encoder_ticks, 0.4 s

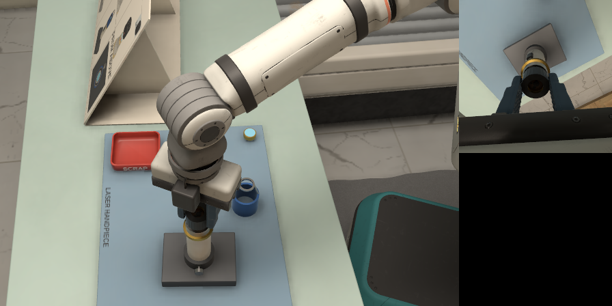R joints -46 54 54 0 71 -40, 555 509 162, 0 0 -100, -100 8 0, 35. Torso joints 557. Camera 403 920 880, 16 -59 -79, -96 -29 3
1527,2667,2668,2049,2857,1598,35,557

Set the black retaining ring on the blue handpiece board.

1527,2665,2666,2049,2861,963,0,558
